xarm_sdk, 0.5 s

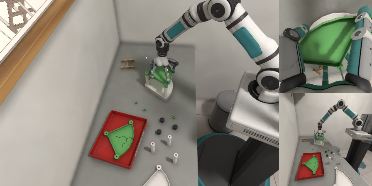R 621 -119 143, 0 0 -100, 87 49 0, 135, tips 0 -77 147, 106 -35 135, 43 60 147, -45 61 147, -106 -35 135. Base. Camera 233 787 1110, 34 -54 -77, -88 -48 -5
arm.set_servo_cartesian([620.6, -119.0, 143.4, -179.9, 0.1, 119.6])
arm.set_gripper_position(724)
arm.move_thumb(0.0, -76.8, 146.9)
arm.move_index(106.1, -35.3, 135.0)
arm.move_middle(43.5, 59.6, 146.7)
arm.move_ring(-44.9, 60.8, 146.9)
arm.move_little(-106.1, -34.7, 135.2)
base.move(0.0, 0.0, 0.0)

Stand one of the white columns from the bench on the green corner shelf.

arm.set_servo_cartesian([620.9, -119.0, 222.6, -180.0, 0.0, 119.6])
arm.set_gripper_position(845)
arm.move_thumb(0.0, -86.7, 146.9)
arm.move_index(112.7, -36.2, 129.8)
arm.move_middle(50.4, 69.4, 146.8)
arm.move_ring(-50.6, 69.5, 146.9)
arm.move_little(-111.9, -36.2, 130.2)
base.move(0.0, 0.1, 0.0)
